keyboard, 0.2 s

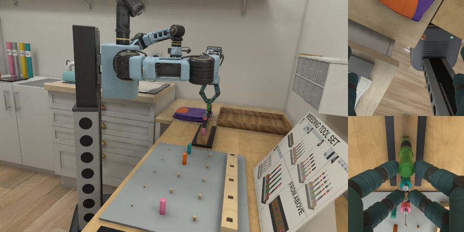R 188 268 1170, 0 100 0, 97 0 -23, 13, tips 19 -14 131, 19 15 131, -19 10 129, -19 -9 129. L 16 168 1496, 0 100 0, 21 0 -98, 112, tips 19 66 131, 19 -66 131, -19 -66 131, -19 66 131. Base. Camera 466, 2 29 96, 100 -6 0

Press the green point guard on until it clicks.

R> d1 f8 s1 x13 middle 0 -1 0 ring 0 2 0
